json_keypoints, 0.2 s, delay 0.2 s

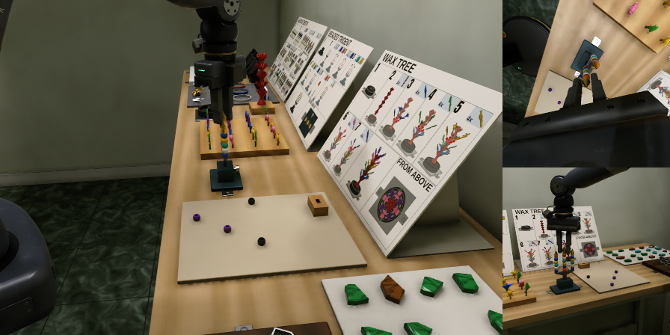R 572 64 155, 0 0 -100, 97 25 0, 20. Base. Camera 102 -608 420, 57 70 -43, 77 -63 -1
{"arm": {"points": [571.8, 64.5, 275.3, 552.0, 59.4, 155.3, 591.0, 69.5, 155.3]}, "base": [0.0, 0.0, 0.000]}

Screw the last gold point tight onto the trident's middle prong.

{"arm": {"points": [572.0, 65.0, 276.0, 563.4, 46.3, 156.1, 579.8, 83.1, 155.9]}, "base": [0.2, 0.0, 0.000]}
